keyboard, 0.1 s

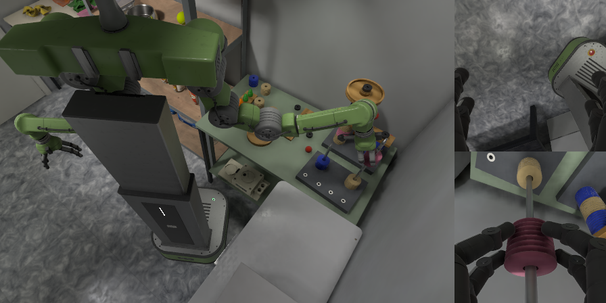R 518 923 563, 41 91 -10, 24 0 97, 27, tips 18 -23 144, 18 20 144, -18 34 146, -18 -34 146. L -791 1052 657, 0 100 0, 91 0 40, 126, tips 18 74 147, 18 -74 147, -18 -74 147, -18 74 147. Base. Camera 1942, -3 84 54, 100 3 0

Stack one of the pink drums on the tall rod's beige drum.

R> f24 x1
